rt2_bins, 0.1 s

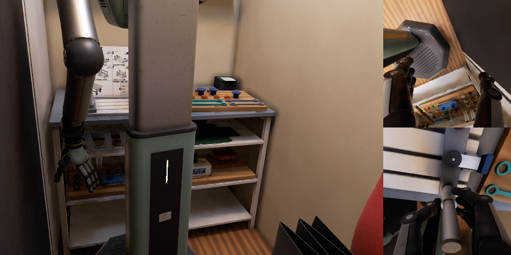R 402 -154 918, 1 -1 -100, 4 -100 1, 26, tips 0 -19 144, 23 16 145, 0 25 147, -23 17 145. L 74 251 671, 0 2 -100, 66 75 1, 126, tips 0 76 145, 23 -74 147, 0 -74 147, -23 -74 147. Base. Camera -1014 407 1301, 81 -47 -35, -48 -87 6

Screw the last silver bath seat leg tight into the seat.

0 129 128 128 128 128 84 231 128 128 128 128 128 128 128 127 128 128 128 128 128 128 128 128 128 128 0 128 128 128 128 128 128 128 128 128 128 128 128 128 128 128
